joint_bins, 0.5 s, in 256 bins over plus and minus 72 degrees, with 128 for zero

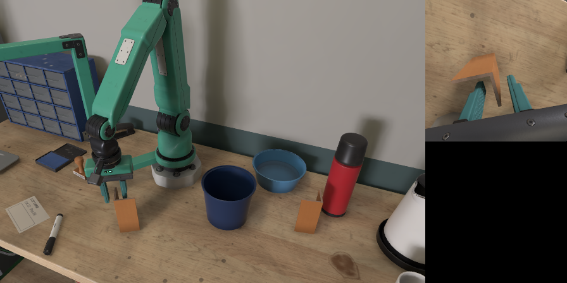R joints 62 -1 138 43 -41, 128 -244 112, 0 0 -100, -37 -93 0, 36. Camera 792 -363 712, -70 45 -55, 53 85 1

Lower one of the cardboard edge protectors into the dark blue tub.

128 129 128 127 128 14
